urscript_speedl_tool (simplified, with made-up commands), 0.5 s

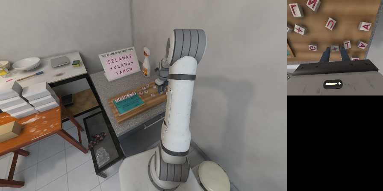R 140 572 608, 0 100 0, 82 0 57, 34. Base. Head -17 46. Camera 637, 0 72 69, 100 0 0

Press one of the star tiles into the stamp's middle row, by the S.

speedl(in_tool([0.000, -0.001, 0.013, 0.00, 0.00, 0.00]), a=5)
rq_move(255)
set_base([0.000, 0.000, 0.000])
set_head([0.00, 0.00])
